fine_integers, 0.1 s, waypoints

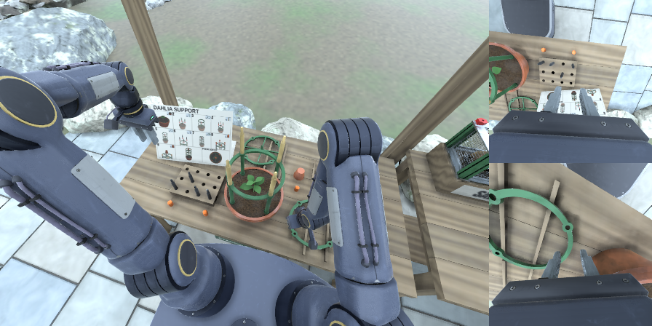R 369 -103 88, 22 13 -97, -48 88 0, 38. L 390 459 402, 0 0 -100, 0 100 0, 36. Base. Camera 43 22 900, 56 16 -81, 28 -96 0
36876,-10341,8782,-7107,28013,974,3797,39000,45947,40247,-25,-31370,18,3577,0,0,0

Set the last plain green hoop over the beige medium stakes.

36866,-10316,8159,-7108,28016,974,3797,39005,45959,40243,-33,-31378,37,3577,36,-17,4
